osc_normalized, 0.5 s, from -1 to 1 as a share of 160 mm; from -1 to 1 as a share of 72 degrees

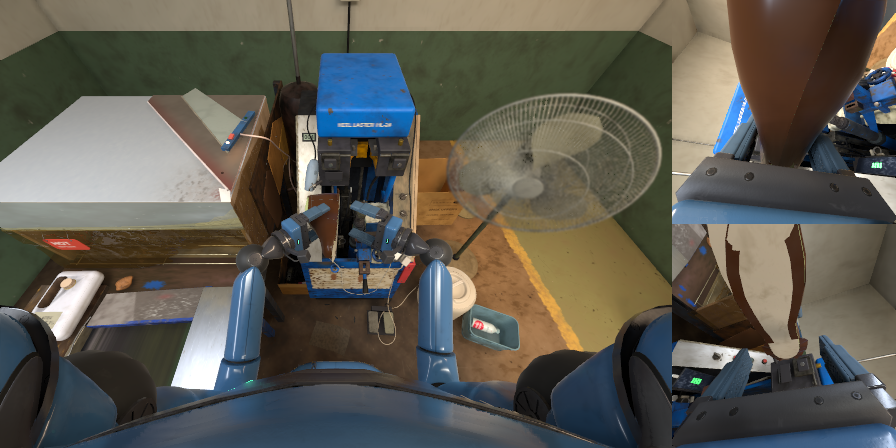R 501 -55 1109, 53 84 -9, 17 0 98, 94. L 514 34 1100, 65 -75 -12, -18 1 -98, 66. Head 0 54. Camera 104 0 1645, 58 0 -81, 0 -100 0

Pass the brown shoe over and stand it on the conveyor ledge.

[-0.116, -0.180, 0.021, 0.000, 0.000, 0.000, -1.00, 0.088, 0.475, -0.308, 0.215, -0.081, 0.054, -0.19, 0.000, 0.000]
